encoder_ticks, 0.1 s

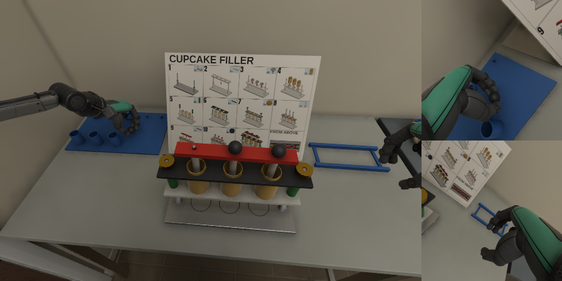R joints 131 97 -121 142 67 -67 42, 387 -273 1007, -1 0 -100, 99 13 -1, 38, tips 15 20 124, 24 73 125, 7 73 125, -10 40 66, -21 39 60. L joints 78 74 -93 92 81 -33 6, 540 374 848, 0 0 -100, -96 28 0, 17, tips 16 -31 124, 24 -64 125, 6 -63 125, -10 -40 61, -21 -40 55. Torso joints 270. Base. Head 11 43. Camera 124 16 1322, 65 14 -75, 19 -98 -2
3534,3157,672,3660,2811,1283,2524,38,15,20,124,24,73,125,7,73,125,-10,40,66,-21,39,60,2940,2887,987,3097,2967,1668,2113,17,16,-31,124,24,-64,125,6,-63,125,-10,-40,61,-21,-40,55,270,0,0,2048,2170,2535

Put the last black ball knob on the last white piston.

3533,3156,672,3660,2811,1284,2524,38,15,20,124,24,73,125,7,73,125,-10,40,66,-21,39,60,2972,2921,1016,3163,2967,1605,2121,3,17,-48,119,22,-56,123,6,-54,122,-10,-40,59,-21,-40,54,270,0,0,2048,2170,2535
